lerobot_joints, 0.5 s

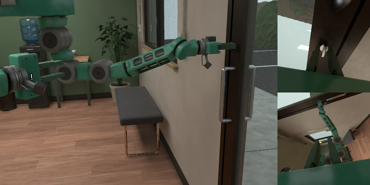R joints 1 6 52 65 136 -120 74, 480 -8 1201, -13 99 0, 0 0 -100, 24. L joints 32 19 59 33 125 34 34, 641 737 1201, 60 80 0, -80 60 0, 24. Torso joints 426. Base. Camera 1169 -379 1335, -69 67 -28, 71 71 -3
{"right_j1.pos": 1.3, "right_j2.pos": 5.6, "right_j3.pos": 51.8, "right_j4.pos": 64.7, "right_j5.pos": 135.8, "right_j6.pos": -120.2, "right_j7.pos": 73.6, "right_grip.pos": 23, "left_j1.pos": 32.0, "left_j2.pos": 19.0, "left_j3.pos": 59.2, "left_j4.pos": 33.1, "left_j5.pos": 124.9, "left_j6.pos": 34.1, "left_j7.pos": 33.6, "left_grip.pos": 23, "t1.pos": 426.1, "forward.pos": 0.0, "left.pos": 0.0, "turn_left.pos": 0.0}

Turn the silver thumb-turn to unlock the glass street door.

{"right_j1.pos": 1.2, "right_j2.pos": 5.7, "right_j3.pos": 51.8, "right_j4.pos": 64.7, "right_j5.pos": 135.9, "right_j6.pos": -120.2, "right_j7.pos": 73.6, "right_grip.pos": 23, "left_j1.pos": 32.0, "left_j2.pos": 19.4, "left_j3.pos": 59.0, "left_j4.pos": 32.9, "left_j5.pos": 125.0, "left_j6.pos": 34.1, "left_j7.pos": 33.6, "left_grip.pos": 0, "t1.pos": 426.1, "forward.pos": 0.1, "left.pos": -0.1, "turn_left.pos": 0.0}
